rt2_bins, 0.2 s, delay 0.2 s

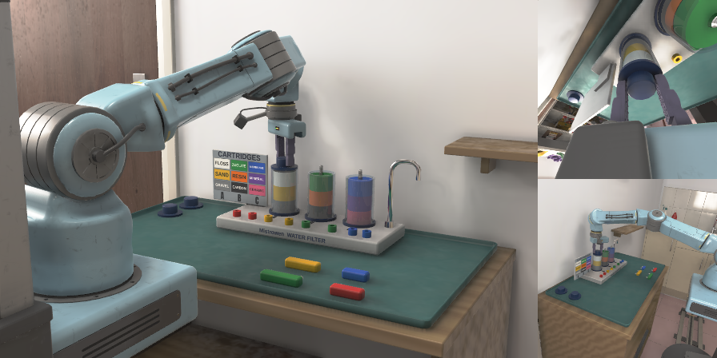R 755 85 157, 1 -1 -100, -55 -84 0, 34. Base. Camera -558 -664 445, 84 50 -22, 51 -86 0

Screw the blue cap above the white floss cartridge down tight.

0 129 127 128 127 129 127 153 128 128 128
